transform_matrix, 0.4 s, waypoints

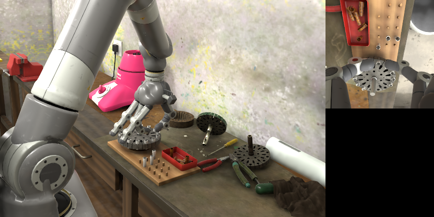R 456 343 110, 0 0 -100, -99 -16 0, 20, tips 0 -23 158, 30 124 157, 0 20 160, -30 124 157. Camera -4 -672 611, 41 84 -35, 91 -42 5
matrix: 0.162 -0.987 0.001 0.456 -0.987 -0.162 0.005 0.343 -0.004 -0.002 -1.000 0.110; gripper: 0.020; thumb: 0.000 -0.023 0.158; index: 0.030 0.124 0.157; middle: 0.000 0.020 0.160; ring: -0.030 0.124 0.157

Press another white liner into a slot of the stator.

matrix: 0.157 -0.988 0.002 0.461 -0.988 -0.157 0.001 0.336 -0.001 -0.002 -1.000 0.052; ring: -0.030 0.126 0.156
